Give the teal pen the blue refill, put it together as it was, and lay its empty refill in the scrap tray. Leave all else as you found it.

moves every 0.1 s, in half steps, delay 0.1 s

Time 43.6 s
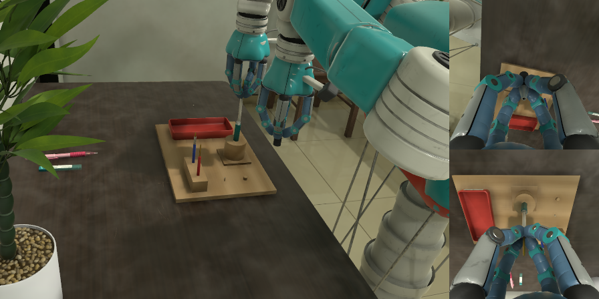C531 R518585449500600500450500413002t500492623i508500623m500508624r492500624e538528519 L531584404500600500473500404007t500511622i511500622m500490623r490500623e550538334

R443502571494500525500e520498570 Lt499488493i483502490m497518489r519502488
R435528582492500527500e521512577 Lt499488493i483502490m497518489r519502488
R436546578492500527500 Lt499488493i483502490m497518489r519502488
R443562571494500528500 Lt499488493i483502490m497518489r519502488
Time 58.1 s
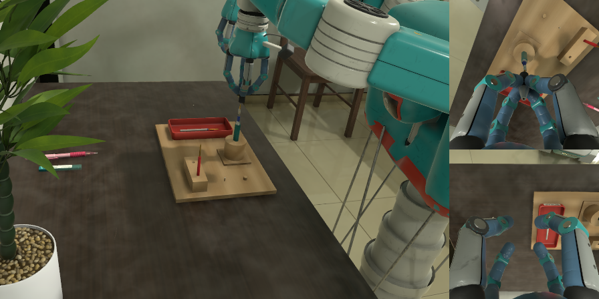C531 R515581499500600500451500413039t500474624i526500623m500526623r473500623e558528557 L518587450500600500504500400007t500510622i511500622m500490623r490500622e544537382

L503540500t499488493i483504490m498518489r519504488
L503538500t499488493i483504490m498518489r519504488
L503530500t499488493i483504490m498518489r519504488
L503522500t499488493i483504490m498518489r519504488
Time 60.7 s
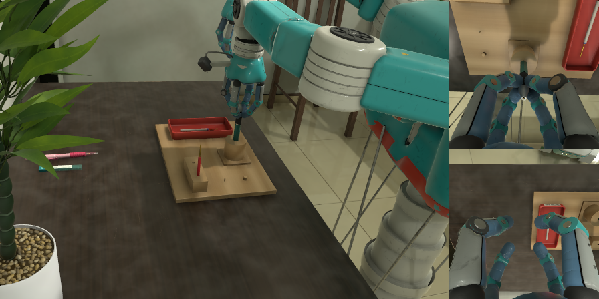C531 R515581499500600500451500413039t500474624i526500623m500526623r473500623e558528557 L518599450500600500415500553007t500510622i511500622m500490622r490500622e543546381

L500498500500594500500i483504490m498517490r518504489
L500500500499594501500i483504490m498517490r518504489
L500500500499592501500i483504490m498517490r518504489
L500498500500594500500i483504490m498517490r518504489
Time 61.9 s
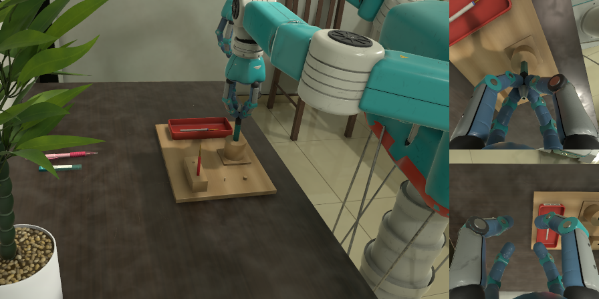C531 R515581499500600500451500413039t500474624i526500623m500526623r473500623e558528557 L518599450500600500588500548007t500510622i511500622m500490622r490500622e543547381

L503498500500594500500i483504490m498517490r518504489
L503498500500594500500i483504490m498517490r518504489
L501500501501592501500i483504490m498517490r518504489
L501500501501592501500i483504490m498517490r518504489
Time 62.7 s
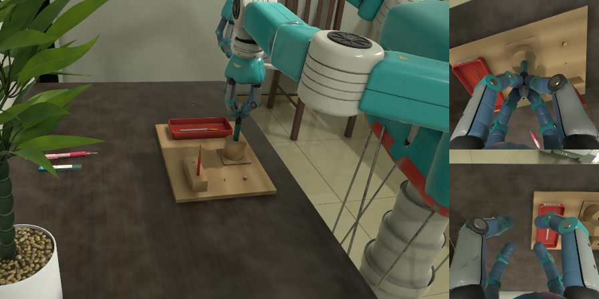C531 R515581499500600500451500413039t500474624i526500623m500526623r473500623e558528557 L518599450500600500565500424007t500510622i511500622m500490622r490500622e543547381

L501498499500510500500i483504490m498517490r518504489
Li483504490m498517490r518504489
Li483504490m498517490r518504489
L501498501500494500500t500493496i490502495m499510495r511502494
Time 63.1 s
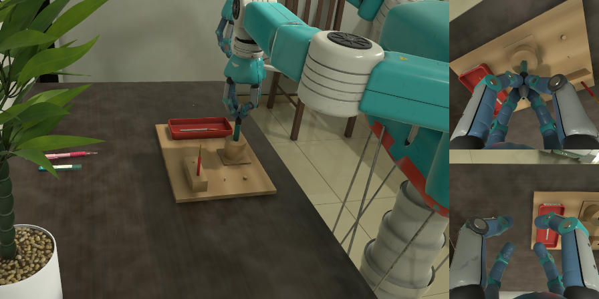C531 R515581499500600500451500413039t500474624i526500623m500526623r473500623e558528557 L518599450500600500557500418007t500510622i511500622m500490622r490500622e543547381

L501500501500486500500t500499500i499500500m500501500r501500500
L503500500500462500500t500501500i501500500m500499500r499500500
L503500500500426500500t500503500i503500500m500497500r498500500
L501500499500398500500r497500499
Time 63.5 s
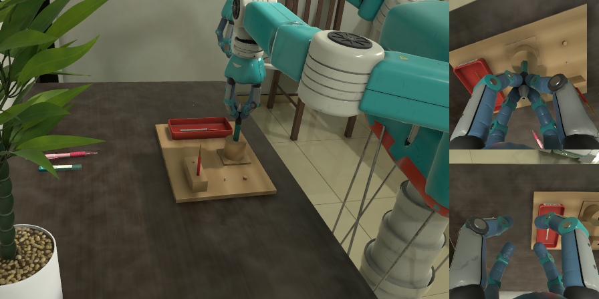C531 R515581499500600500451500413039t500474624i526500623m500526623r473500623e558528557 L518599450500600500573500431011t500512623i512500623m500488623r489500623e543547381

L500500500500388500500t500502500
L500498500500388500500t500501500i501500500
L503498500500388500500t500501500i501500500m500498500r498500500
L503496500501388501500t500502500i501500500m500498500r498500501
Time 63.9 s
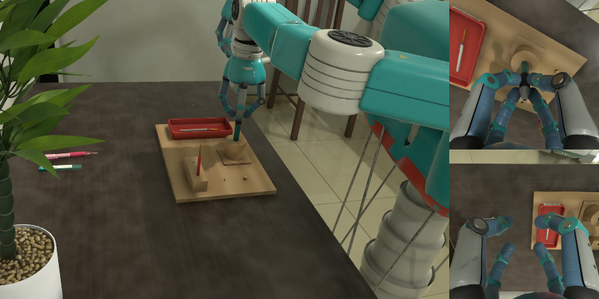C531 R515581499500600500451500413039t500474624i526500623m500526623r473500623e558528557 L518600450500600500600500506014t500514623i514500622m500486623r486500622e543547382

L503496500501388501500i502500500m500498500r498500501
L503498500500388500500i501500501
L503498500501388499500m500499500
L501498501500388500500
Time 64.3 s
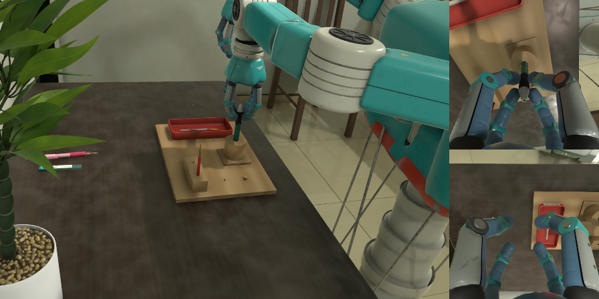C531 R515581499500600500451500413039t500474624i526500623m500526623r473500623e558528557 L518600450500600500563500578018t500516623i516500623m500485623r484500623e543546381

L500498500500388500500
L501498499500388500500
L501498499500388500500e500504497
L503498500500388500500
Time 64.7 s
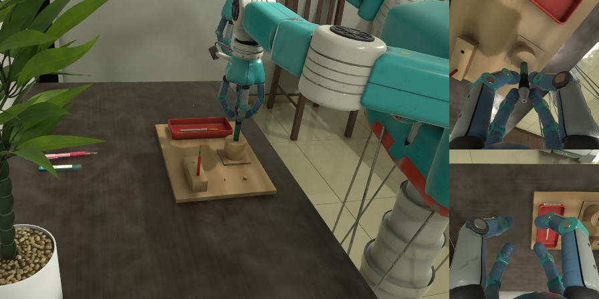C531 R515581499500600500451500413039t500474624i526500623m500526623r473500623e558528557 L518600450500600500485500599019t500516623i516500623m500484623r484500623e543545381

L503498500500388500500
L503496500500388500500
L501496499500386500500
L501498499500386500500
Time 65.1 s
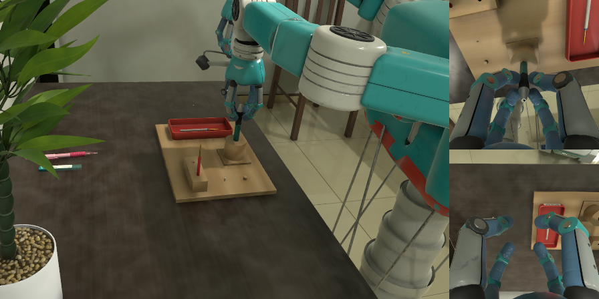C531 R515581499500600500451500413039t500474624i526500623m500526623r473500623e558528557 L519600450500600500417500555019t500516623i516500623m500484623r484500623e543545381

L501498501500388500500
L501498501500388500500
L503498500500388500500
L503498500500388500500
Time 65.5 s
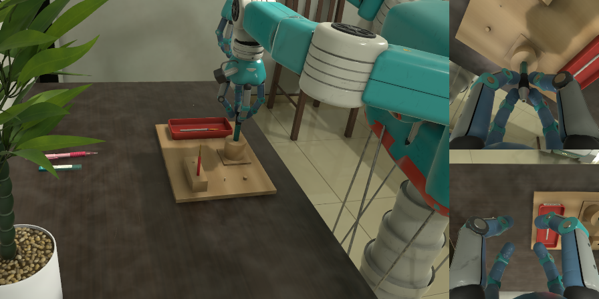C531 R515581499500600500451500413039t500474624i526500623m500526623r473500623e558528557 L518600450500600500403500476019t500516623i516500623m500484623r484500623e543544381

L503498500500388500500
L501498501500408500500
L500496500500450500500
hold
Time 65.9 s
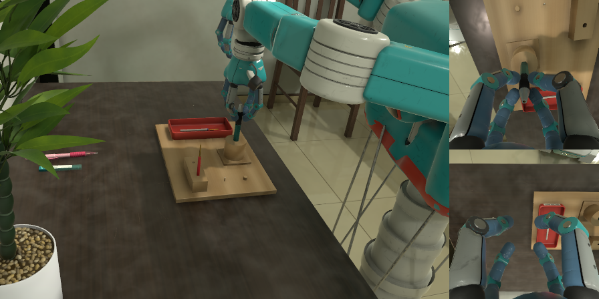C531 R515581499500600500451500413039t500474624i526500623m500526623r473500623e558528557 L518600450500600500443500418019t500516623i516500623m500484623r484500623e543543381

L503498500
L503498500
L503498500500502500500t500496500i495500499m500504500r505500500
L501498499500504500500i495500499
L501498499500510500500i495500500m500504500
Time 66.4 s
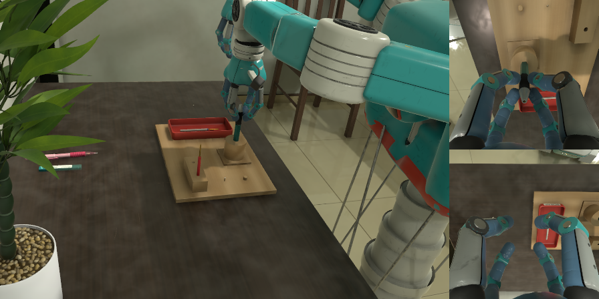C531 R515581499500600500451500413039t500474624i526500623m500526623r473500623e558528557 L518600450500600500444500417016t500514623i514500623m500485623r486500623e543543381

L503496500500520500500t500496500i496500500m500505500r505500500
L503496500500542500500t500496500i501500500m500505500r500500499
L501498501499576501500t500500499i498500499m500501499r502500499
L501498501499600501500t500496497i491500495m500508495r510500495
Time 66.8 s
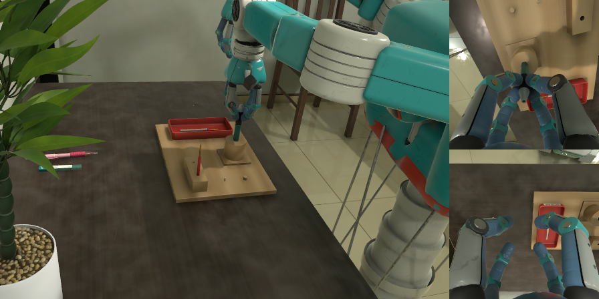C531 R515581499500600500451500413039t500474624i526500623m500526623r473500623e558528557 L519600449500600500426500433010t500512624i512500624m500488624r488500624e543543381

L503498500500610500500t500491494i483500491m500515490r517500491
L501498499500612500500t500487493i480500488m500519488r520500488
L501496499500612500500m500517489
L503496500500612500500m500517490
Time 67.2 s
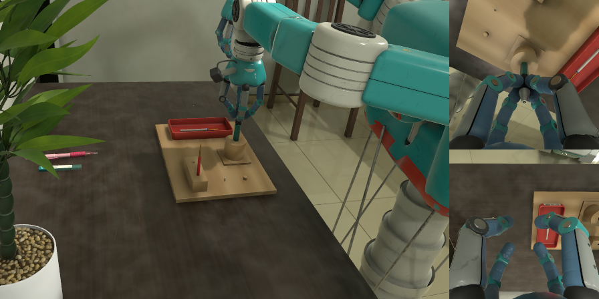C531 R515581499500600500451500413039t500474624i526500623m500526623r473500623e558528557 L518601449500600500400500508008t500511622i510500623m500490622r489500623e543544381

L503496500500610500500
L503496500500612500500
L503496500500612500500
L503496500501612501500
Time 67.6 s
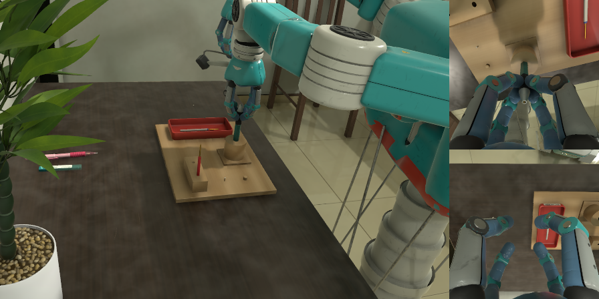C531 R515581499500600500451500413039t500474624i526500623m500526623r473500623e558528557 L519601449500600500438501578008t500511622i510500623m500490622r489500623e543545381

L503496500501612501500
L501496499500612500500
L501496501499612501500
L501496501499610501500
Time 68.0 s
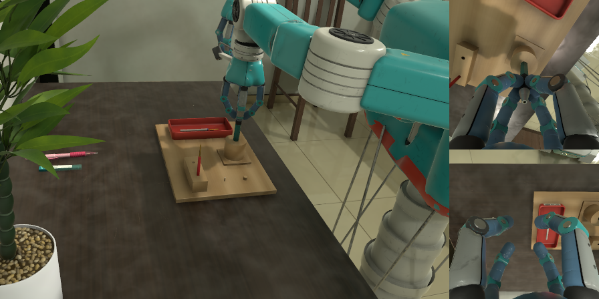C531 R515581499500600500451500413039t500474624i526500623m500526623r473500623e558528557 L518601449500600500516500599008t500511622i510500623m500490622r490500623e543546381

L503496500500610500500
L501498499500612500500
L501498499500610500500
L503498500500610500500
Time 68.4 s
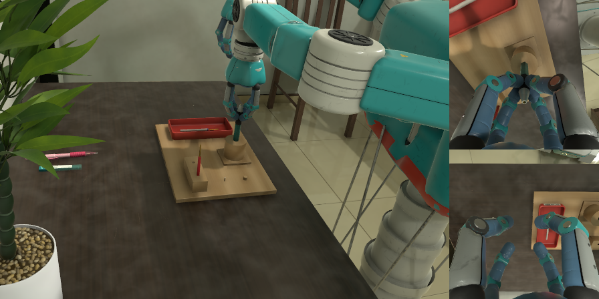C531 R515581499500600500451500413039t500474624i526500623m500526623r473500623e558528557 L518601450500600500583500556008t500511622i510500623m500490622r490500623e543547381

L503498500499612501500
L503496500499612501500
L503496500500612500500
L501498499500612500500
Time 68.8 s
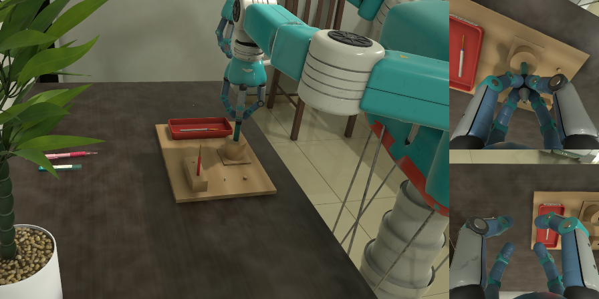C531 R515581499500600500451500413039t500474624i526500623m500526623r473500623e558528557 L519601450500600500597500477008t500511622i510500623m500490622r489500623e543547381

L501498499500612500500
L503498500499590501500
L501498501499546501500
L500496500500514500500
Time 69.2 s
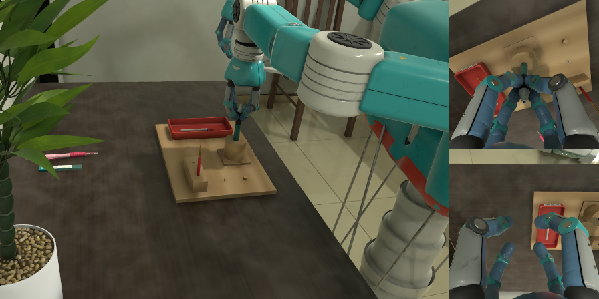C531 R515581499500600500451500413039t500474624i526500623m500526623r473500623e558528557 L519601450500600500559500419008t500511622i510500623m500490622r489500623e543547381

L501496499
hold
L503496500500496500500t500492496i488501493m500511494r513501493
L503496500500488500500t500498499i497500499m500503499r503500499
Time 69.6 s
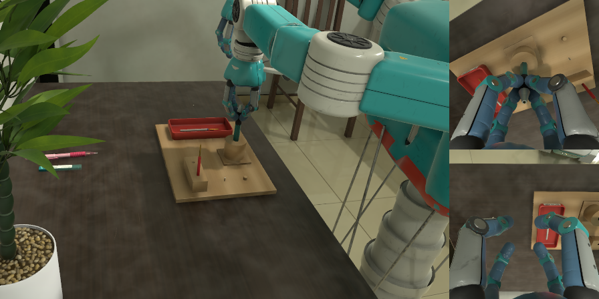C531 R515581499500600500451500413039t500474624i526500623m500526623r473500623e558528557 L518601449500600500558500418008t500511622i510500623m500490622r489500623e543547381

L503496500500470500500t500501500i501500500m500499500r499500500
L501498501500434500500t500502500i502500500m500498500r498500500
L500498500500402500500t500503499i503500499m500497499r497500499
L501498499500390500500e499508501
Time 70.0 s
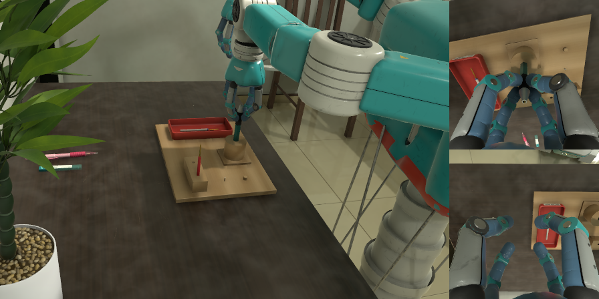C531 R515581499500600500451500413039t500474624i526500623m500526623r473500623e558528557 L518601450500600500582500443012t500513623i512500623m500488623r487500623e543547381

L501496499500388500500
L503496500500388500500t500501500i502500500m500499500r498500500
L503496500500388500500t500501501i502500501m500498501
L503498500500388500500
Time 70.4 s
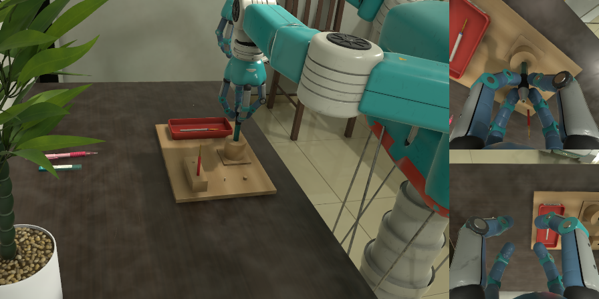C531 R515581499500600500451500413039t500474624i526500623m500526623r473500623e558529557 L519600449500600500597500523016t500515622i515500622m500486622r485500623e543548381

L500498500500386500500t500501501
L500496500501388501500
L503496500501388501500r499500500
L503496500500388500500
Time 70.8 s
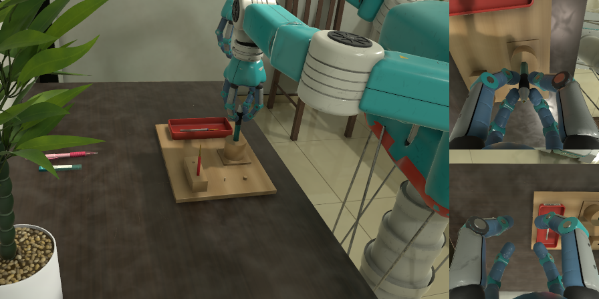C531 R515581499500600500451500413039t500474624i526500623m500526623r473500623e558528557 L518600449500600500549500587018t500516623i516500623m500485623r485500623e543547381

L501498501500388500500
L501498501500388500500
L501496499500388500500
L501496499500386500500
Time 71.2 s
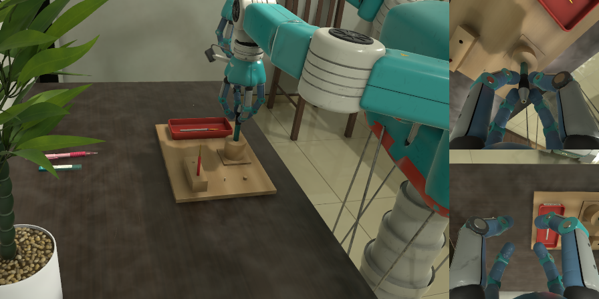C531 R515581499500600500451500413039t500474624i526500623m500526623r473500623e558528557 L519601450500600500469500595018t500516623i516500623m500484623r484500623e543546381

L503498500500388500500
L503498500500388500500
L501496499501388501500
L500496500501388501500
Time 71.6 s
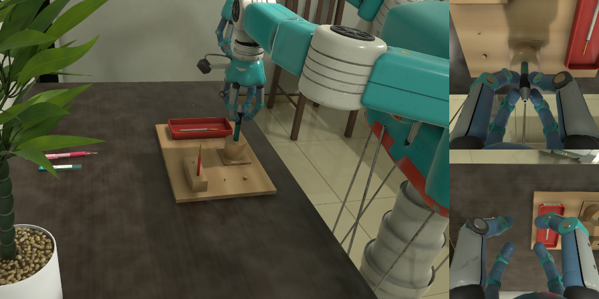C531 R515581499500600500451500413039t500474624i526500623m500526623r473500623e558528557 L519601449500600500408500540018t500516623i516500623m500484623r484500623e543545381

L501496501500388500500
L504498501500388500500e500502503
L503498500500388500500
L501498499501388499500
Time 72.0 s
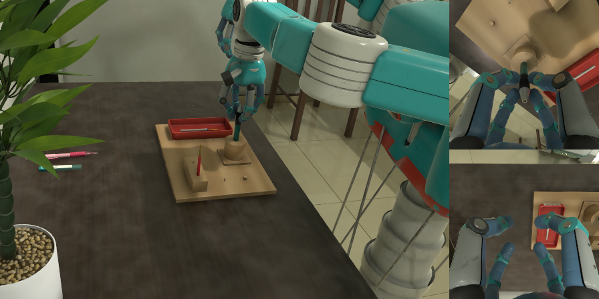C531 R515581499500600500451500413039t500474624i526500623m500526623r473500623e558528557 L519600450500600500409500460018t500516623i516500623m500484623r484500623e543544381

L500496500500402500500
L503496500500442500500
hold
hold
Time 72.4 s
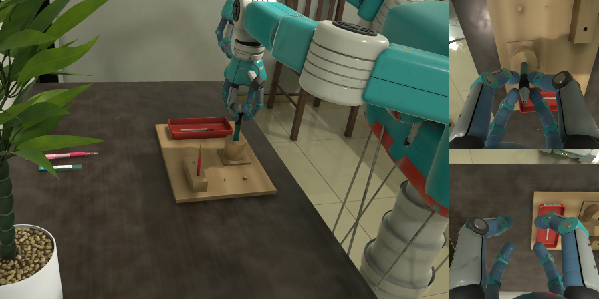C531 R515581499500600500451500413039t500474624i526500623m500526623r473500623e558528557 L519600449500600500444500417018t500516623i516500623m500484623r484500623e543544381

L500498500500504500500t500499500i498500500m500501500r501500500
L500498500500508500500t500496500i495500500m500504500r504500500
L503498500500516500500
L503496500500530500500t500496500i495500500m500504500r504500500
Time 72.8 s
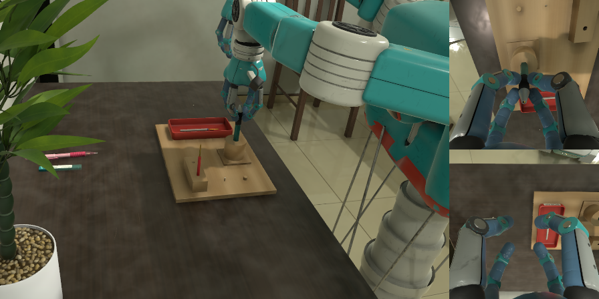C531 R515581499500600500451500413039t500474624i526500623m500526623r473500623e558528557 L518600449500600500441500419015t500514623i514500623m500486623r485500623e543544381

L501496501500562500500t500496500i495500500m500504500r504500500
L500498500499592501500t500495500i494500500m500503500r505500500
L501498499499608501500t500497498i494500497m500505497r505500497
L503498500500610500500t500493495i487500492m500513493r512500493
